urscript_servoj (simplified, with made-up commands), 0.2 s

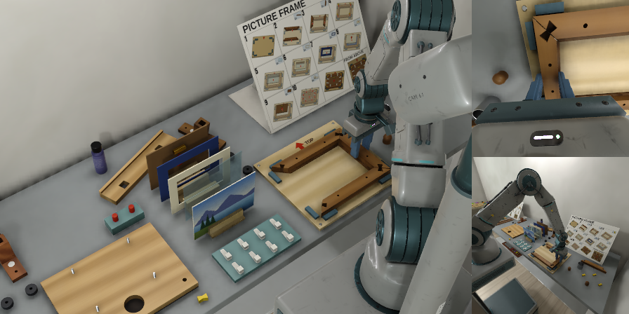R joints 41 45 5 111 -10 25 -29, 437 -282 31, -1 0 -100, -2 100 0, 28. Torso joints 515. Base. Camera -302 644 1224, 55 -40 -73, -58 -81 0
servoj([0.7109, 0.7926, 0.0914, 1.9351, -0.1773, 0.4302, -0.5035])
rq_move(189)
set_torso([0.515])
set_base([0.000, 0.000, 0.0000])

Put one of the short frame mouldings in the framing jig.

servoj([0.7103, 0.7953, 0.0908, 1.9341, -0.1776, 0.4286, -0.5031])
rq_move(155)
set_base([0.000, 0.000, -0.0001])
